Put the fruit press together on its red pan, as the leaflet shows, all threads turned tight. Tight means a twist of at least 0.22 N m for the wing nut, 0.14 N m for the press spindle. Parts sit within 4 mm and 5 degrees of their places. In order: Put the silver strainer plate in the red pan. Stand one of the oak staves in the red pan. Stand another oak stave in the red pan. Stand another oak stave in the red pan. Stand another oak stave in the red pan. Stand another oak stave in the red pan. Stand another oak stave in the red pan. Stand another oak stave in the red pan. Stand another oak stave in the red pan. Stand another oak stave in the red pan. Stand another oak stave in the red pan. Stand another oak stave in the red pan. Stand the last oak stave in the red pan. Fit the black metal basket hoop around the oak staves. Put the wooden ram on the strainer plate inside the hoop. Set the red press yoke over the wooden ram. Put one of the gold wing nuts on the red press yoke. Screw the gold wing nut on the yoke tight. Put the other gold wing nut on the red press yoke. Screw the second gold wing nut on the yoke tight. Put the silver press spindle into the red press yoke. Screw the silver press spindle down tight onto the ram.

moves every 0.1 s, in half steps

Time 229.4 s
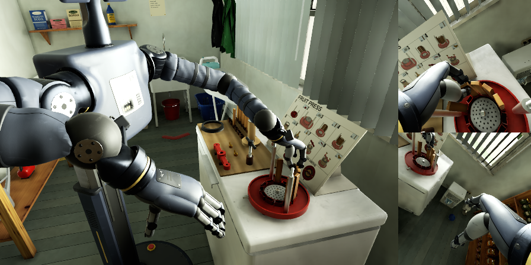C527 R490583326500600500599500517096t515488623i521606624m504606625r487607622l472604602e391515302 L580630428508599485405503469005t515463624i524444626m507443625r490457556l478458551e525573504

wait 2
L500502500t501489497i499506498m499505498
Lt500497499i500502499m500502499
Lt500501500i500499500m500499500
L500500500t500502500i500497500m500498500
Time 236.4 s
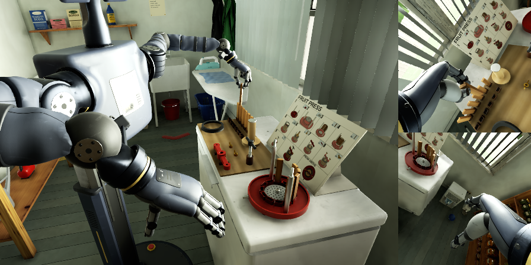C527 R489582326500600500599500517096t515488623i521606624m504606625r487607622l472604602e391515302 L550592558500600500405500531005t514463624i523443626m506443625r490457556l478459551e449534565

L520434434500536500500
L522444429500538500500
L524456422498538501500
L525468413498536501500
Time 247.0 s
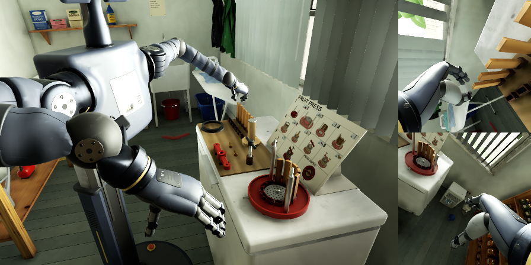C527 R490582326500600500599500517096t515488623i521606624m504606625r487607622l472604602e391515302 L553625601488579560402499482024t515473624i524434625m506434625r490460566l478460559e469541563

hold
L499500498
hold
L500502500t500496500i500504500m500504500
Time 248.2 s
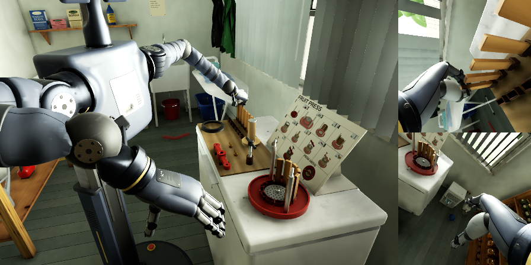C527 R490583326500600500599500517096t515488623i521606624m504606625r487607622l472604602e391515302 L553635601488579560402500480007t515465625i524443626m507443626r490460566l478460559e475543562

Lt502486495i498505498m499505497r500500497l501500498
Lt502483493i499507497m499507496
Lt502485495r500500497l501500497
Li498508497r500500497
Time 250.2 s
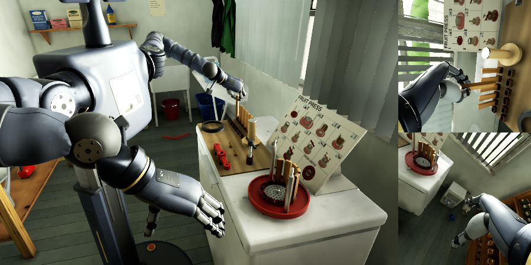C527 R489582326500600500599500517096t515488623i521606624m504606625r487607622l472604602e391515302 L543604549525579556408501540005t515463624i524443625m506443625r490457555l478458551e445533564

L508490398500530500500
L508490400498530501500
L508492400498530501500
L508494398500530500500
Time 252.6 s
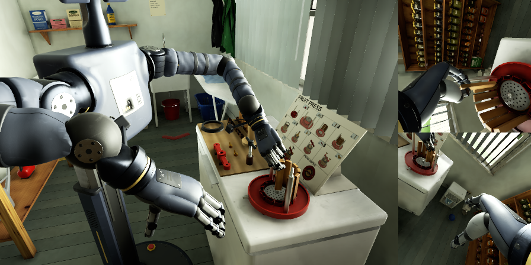C527 R490583326500600500599500517096t515488623i521606624m504606625r487607622l472604602e391515302 L561617412560579486521501598005t514463624i523443625m506443625r490457555l478458551e525556518

L505540484
L499520498
hold
hold
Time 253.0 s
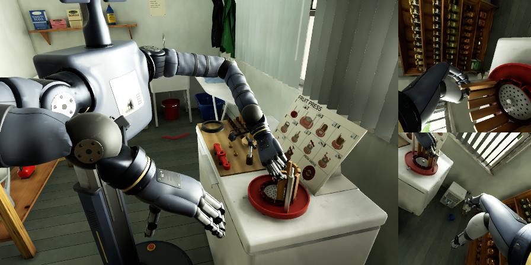C527 R490583326500600500599500517096t515488623i521606624m504606625r487607622l472604602e391515302 L561623410559579484524502597005t514463624i523443625m506443625r490457555l478458551e526558515

hold
L502502499
L503506501502502499500
L501508502503502501500
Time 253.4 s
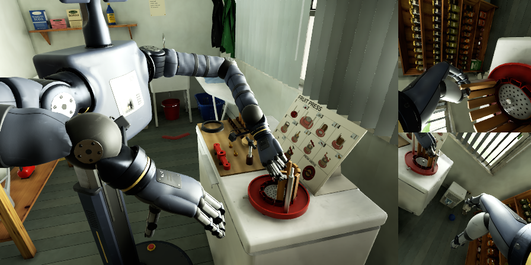C527 R490583326500600500599500517096t515488623i521606624m504606625r487607622l472604602e391515302 L561623410559579484524501597005t514463624i523443625m506443625r490457555l478458551e526558515

L501508502
L499510503501502502500
L499512503
L500510500
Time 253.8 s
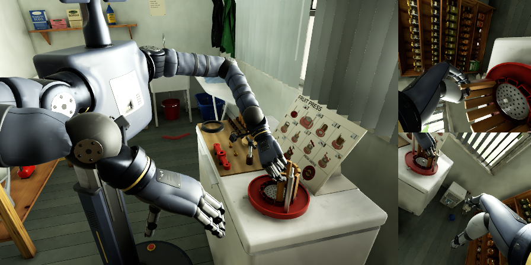C527 R490583326500600500599500517096t515488623i521606624m504606625r487607622l472604602e391515302 L561625411558580484525501597005t514463624i523443625m506443625r490457555l478458551e526558514

L500512500
L500510500
L500510500
L500512500
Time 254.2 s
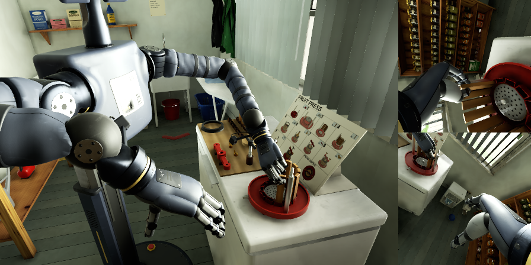C527 R490583326500600500599500517096t515488623i521606624m504606625r487607622l472604602e391515302 L561628410558580484525501597005t514463624i523443625m506443625r490457555l478458551e526560514

L498512501
L498510501
L500508500
hold
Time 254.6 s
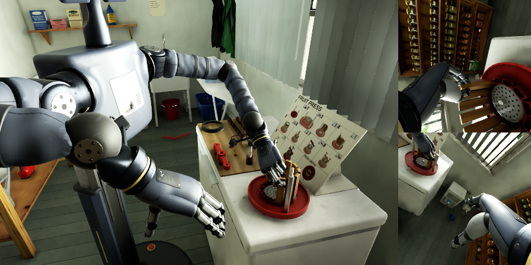C527 R490583326500600500599500517096t515488623i521606624m504606625r487607622l472604602e391515302 L561630410558580484525501597005t514463624i523443625m506443625r490457555l478458551e526561513

hold
L500502500t501488497m500506498
Lt500495499i500503499m500502499
Lt500501500i500499500m500499500
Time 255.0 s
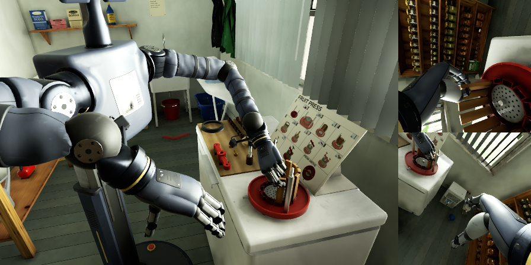C527 R489583326500600500599500517096t515488623i521606624m504606625r487607622l472604602e391515302 L561630410558580484525501597005t514464624i523444625m506443625r490457555l478458551e526561513

Lt500502500i500498500m500498500
L501500502t500503500i500497500m500497500
L501494502t500503500i500496500m500496500
L500474500t501506500i500493500m500493500r500502504l500501503
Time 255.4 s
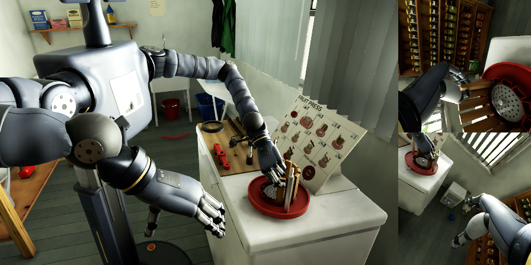C527 R490583326500600500599500517096t515488623i521606624m504606625r487607622l472604602e391515302 L561630411558580484525501597012t514467624i524440625m506440625r490457555l478458551e526561514

L494454502501498502500i500494500r500501503
L481434513499492503500t501504500r500502507l501502506
L468422530497484503500r500501504l500501503
L469430559496476506500i500499500l500500503
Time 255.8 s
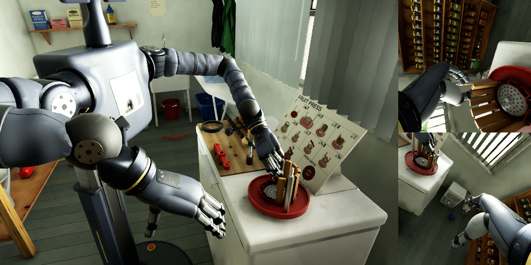C527 R490583325500600500599500517096t515488623i521606624m504606625r487607622l472604602e391515302 L558617414558581487519503598023t515472624i524434625m506434625r490459562l478460556e524556520

L480446583494472506500r500500502l500500502
L489462597494470506500r500500502
L495470603496470506500r500500502
L499474604496470506500r500500502l501500501
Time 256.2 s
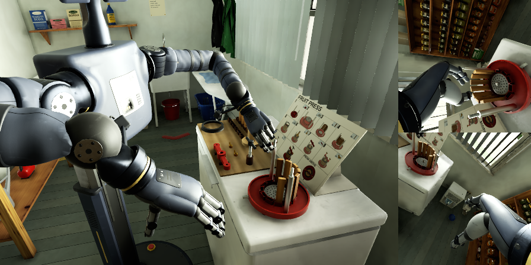C527 R490583326500600500599500517096t515488623i521606624m504606625r487607622l472604602e391515302 L554607435556583496496507600023t515472624i524434625m506434625r490459564l478460558e512553538

L499478604496470506500
L499480604494470508500r500500502
L501480603494470508500l500501501
L502482605496470506500
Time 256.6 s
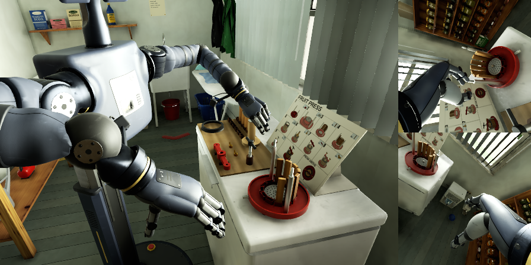C527 R490583326500600500599500517096t515488623i521606624m504606625r487607622l472604602e391515302 L554603455552585503476511596023t515472624i524434625m506434625r490459566l479460559e495547552

L503486607496468506500
L504486606494468508500
L504488604494468508500
L504492604494466506500e424482526
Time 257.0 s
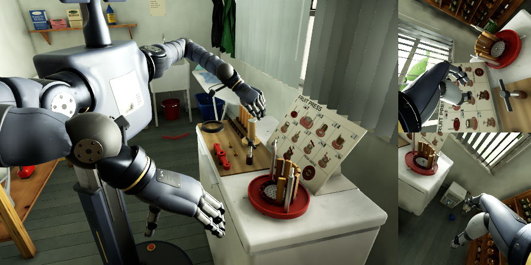C527 R489583326500600500599500517096t515488623i521606624m504606625r487607622l472604602e391515302 L554599483544589512450513586023t515472624i524434625m506434625r490459566l478461560e477540561

L504496606494466506500
L505502608494466508500
L504508606494466508500
L504514604494464508500
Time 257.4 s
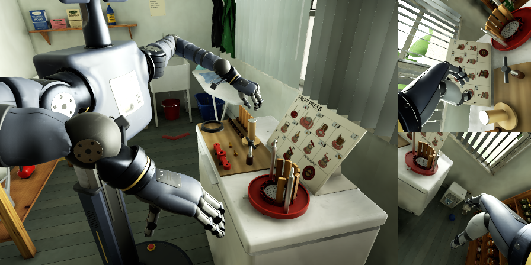C527 R489583326500600500599500517096t515488623i521606624m504606625r487607622l472604602e391515302 L555599504537591518431514571023t515472624i524434625m506434625r490459566l478461560e462536564

L504520604494464508500e458494506
L504524604494466506500
L504526604494468506500
L502530605494466508500
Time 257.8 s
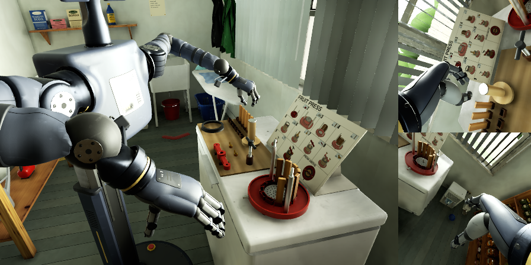C527 R489583326500600500599500517096t515488623i521606624m504606625r487607622l472604602e391515302 L555605530525595521412512547023t515472624i524434625m506434625r490459566l478461560e455535565

L503532602496466508500
L503534602496468506500e494504500
L503532602494468506500
L502532605494466508500
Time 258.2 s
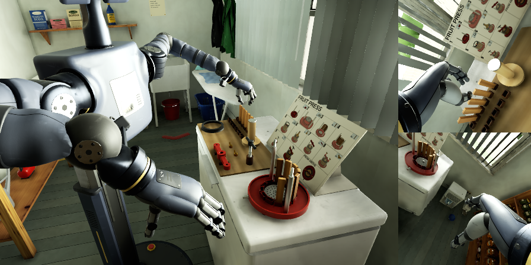C527 R490583326500600500599500517096t515488623i521606624m504606625r487607622l472604602e391516302 L555612553514597522403509522023t515472624i524434625m506434625r490459566l478461560e454534565

L504532604496466508500
L503534602496466506500
L503534601494468506500
L503532601494468506500e529514499
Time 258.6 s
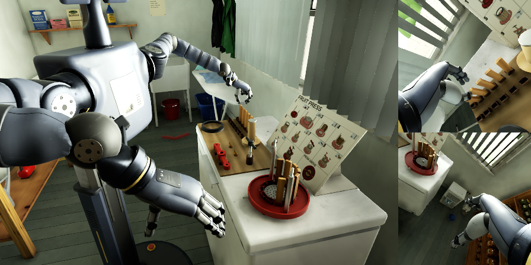C527 R490582326500600500599500517096t515488623i521606624m504606625r487607622l472604602e391516302 L555620576503598519400504496023t515472624i524434625m506434625r490459566l478461560e459535564

L503530590496470506500
L502528563498480505500
L501528534501490502500
L500514513
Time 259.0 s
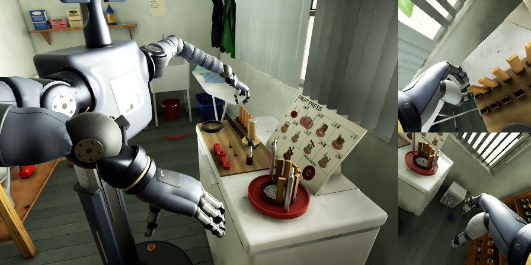C527 R490583326500600500599500517096t515488623i521606624m504606625r487607622l472604602e391515302 L555626590497599516402500481023t515472624i524434625m506434625r490459566l478461560e466538564

L499504503
L498498501500500500500
hold
hold
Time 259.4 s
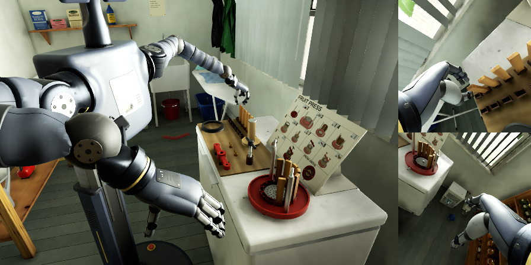C527 R489583326500600500599500517096t515488623i521606624m504606625r487607622l472604602e391515302 L555627591497599517402500480023t515472624i524434625m506434625r490459566l478461560e466538564

L502518499t500496500i500503500m500504500
L502534499t500495500i500504500
L502536499t500495500i500504500m500504500
L502530499t500495500i500504500m500504500
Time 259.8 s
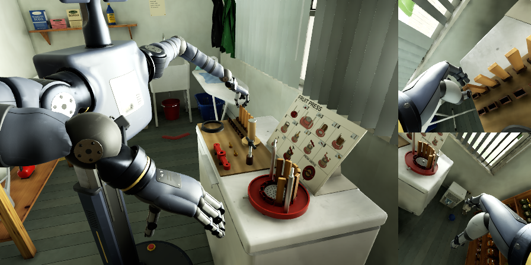C527 R490583326500600500599500517096t515488623i521606624m504606625r487607622l472604602e391515302 L555633591497599517402500480016t515468624i524437625m506438625r490459566l478461560e470539563

L500518500t500496500i500504500m500504500
L498504501502500499500t500496500i500504500m500504500
L498498501t500496500i500505500m500505500
Lt499500500i500505500m500505500
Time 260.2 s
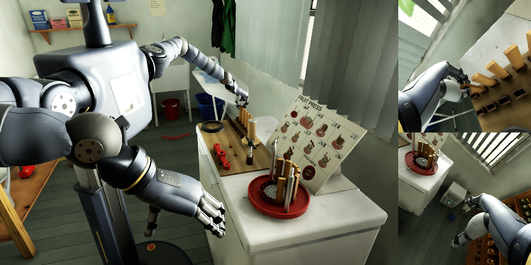C527 R490582326500600500599500517096t515488623i521606624m504606625r487607622l472604602e391515302 L555635591497598517402500480008t515465625i524441625m506442625r490459566l478461560e471540563

Lt500497499i500501500m500501500
Lt501490497i499502499m500502498r500500498l500499499
Lt502483494i499504498m499504497r500500497l501500497
Lt502483494i498506497m499507496l501499497
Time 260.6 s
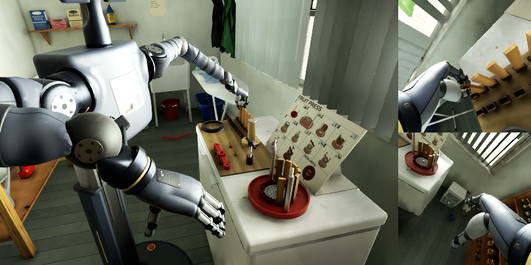C527 R490583326500600500599500517096t515488623i521606624m504606625r487607622l472604602e391515302 L555635591497598517402500480006t515464624i524442626m506442625r490459565l478461559e471540563

L500496500i498508497m499508496r500500497
L500476500t501485495r500500497l501500498
L497454497500502500500l500500498
L482434483500512500500r500500497l500500498
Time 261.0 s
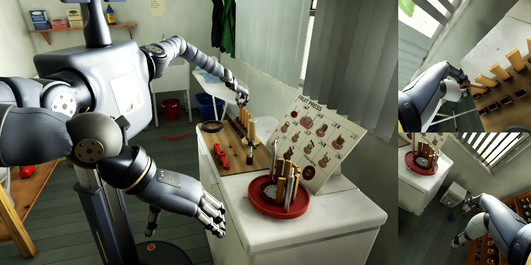C527 R490583326500600500599500517096t515488623i521606624m504606625r487607622l472604602e391515302 L555630591497598517402500481005t515462624i523442625m506443625r490460561l479460555e468538563

L464420470500522500500e421478510
L455416460500530500500r500500497l500499498
L452420451498536501500
L460426440498538501500
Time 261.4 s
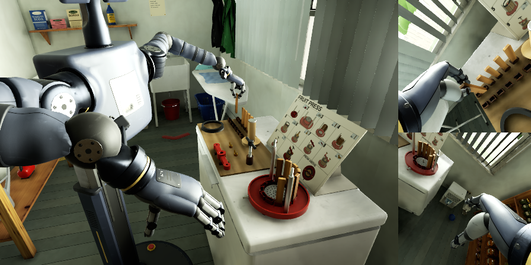C527 R489582326500600500599500517096t515488623i521606624m504606625r487607622l472604602e391515302 L546612583501598518400500502005t515462624i523442625m506443625r490460558l479459553e450533565

L472432431498538501500r500499498l500499498
L482438424498538501500
L491444417498538501500
L497446410498538501500r499499499
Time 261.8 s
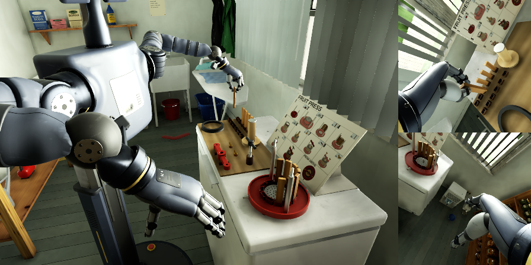C527 R490583326500600500599500517096t515488623i521606624m504606625r487607622l472604602e391515302 L542600568505598517404500527005t515462624i523442625m506443625r491459557l478459551e440532564

L500448407500538500500
L504452406500538500500e511512502
L507456403498538501500
L506458401498538501500
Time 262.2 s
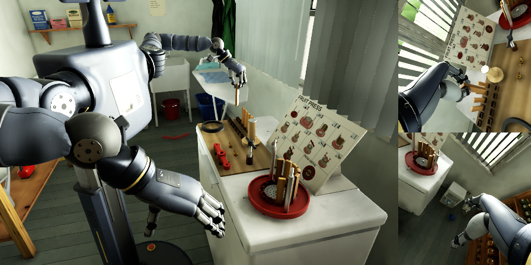C527 R489582326500600500599500517096t515488623i521606624m504606625r487607622l472604602e391515302 L543587545511598514418501557005t515462624i523442625m506443625r490458556l478458551e441533564

L504462401498536501500
L502466400498536501500
L499470399500538500500
L497474398500538500500
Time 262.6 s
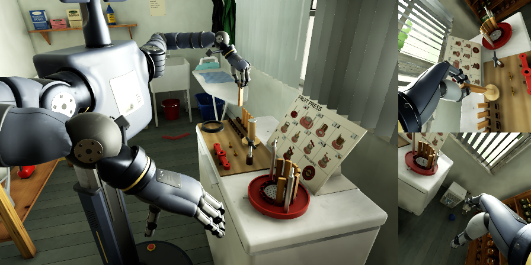C527 R489583326500600500599500517096t515488623i521606624m504606625r487607622l472604602e391515302 L544580525513598511434500575005t515462624i523442625m506443625r490458556l478458551e450534565

L497480398498536501500
L494488396498536501500
L494496394500536500500
L497506398500536500500
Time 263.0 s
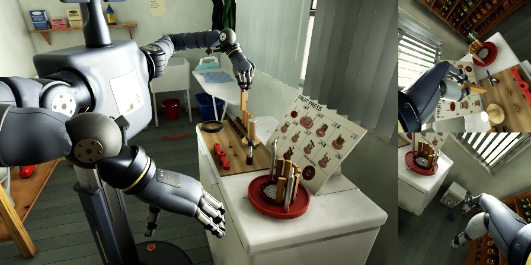C527 R489583326500600500599500517096t515488623i521606624m504606625r487607622l472604602e391515302 L543576499516598507461500592005t515462624i523442625m506443625r490458556l478458551e464536564

L500516401498538501500t500486495r500499500
L504526401498538501500
L508532404500536500500
L510538406500536500500
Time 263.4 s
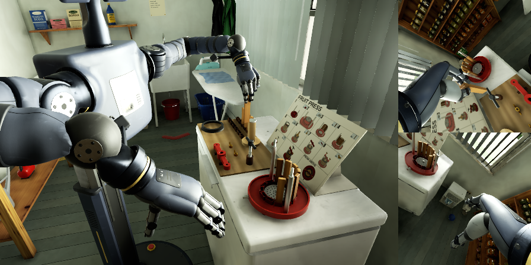C527 R489583326500600500599500517096t515488623i521606624m504606625r487607622l472604602e391515302 L543581479517599502486500599005t515462624i523442625m506443625r490457556l478458551e483541559

L513544407498536501500
L515550408497536499500
L516554410499536498500e583528440
L518554409500538500500e581528432
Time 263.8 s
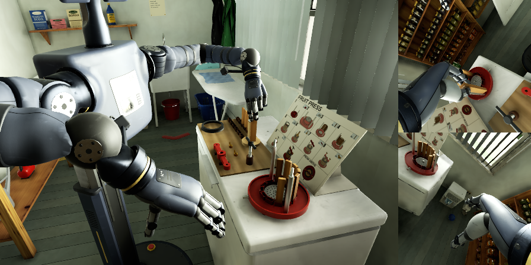C527 R490583326500600500599500517096t515488623i521606624m504606625r487607622l472604602e391515302 L547593456517599496517501598005t515462624i523442625m506443625r490457556l478458551e503548547

L518554409500538500500e577530423
L518556409500536500500e569536417
L518554411497536499500e561540412
L516556412497536499500e554538405
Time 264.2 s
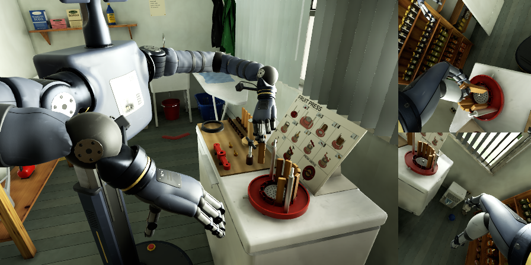C527 R490582326500600500599500517096t515488623i521606624m504606625r487607622l472604602e391515302 L551605435515599491545501589005t515462624i523442625m506443625r490457556l478458551e519555528

L516556412499536498500
L517554414499534498500
L516550423499532498500
L510544450500522500500
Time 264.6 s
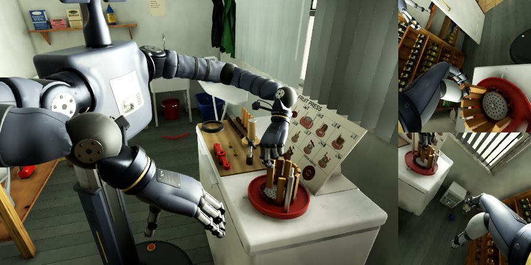C527 R490583326500600500599500517096t515488623i521606624m504606625r487607622l472604602e391515302 L555617416512598487567501574005t515462624i523442625m506443625r490457556l478458551e528563505

L503536478500508500500
L501520496499502498500
L501504502
hold
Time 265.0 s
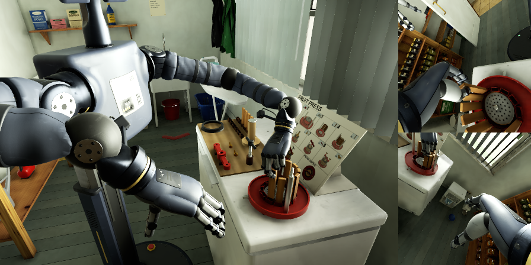C527 R489582326500600500599500517096t515488623i521606624m504606625r487607622l472604602e391515302 L555623413512598487570501571005t515462624i523442625m506443625r490457556l478458551e529566500

hold
hold
hold
L499502503
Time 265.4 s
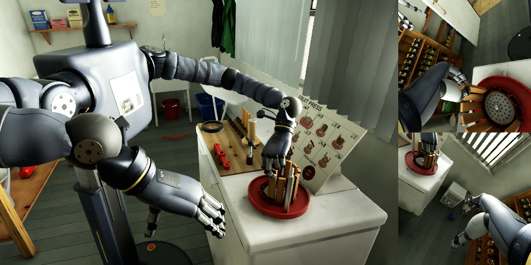C527 R490583325500600500599500517096t515488623i521606624m504606625r487607622l472604602e391515302 L555622413512598487570501571005t515462624i523442625m506443625r490457556l478458551e529566501

L499506504501502502500
L501510504
L501510504501502502500
L501510504501502502500
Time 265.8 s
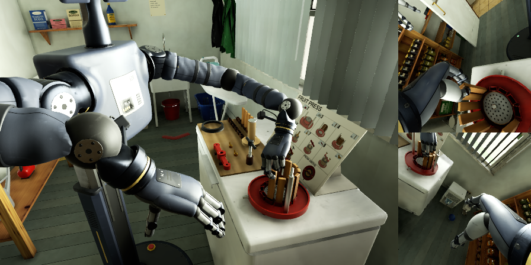C527 R490583326500600500599500517096t515488623i521606624m504606625r487607622l472604602e391515302 L556624414510599487571502570005t515462624i523442625m506443625r490457556l478458551e528567500

L501510502
L498510501
L498510501
L500510500
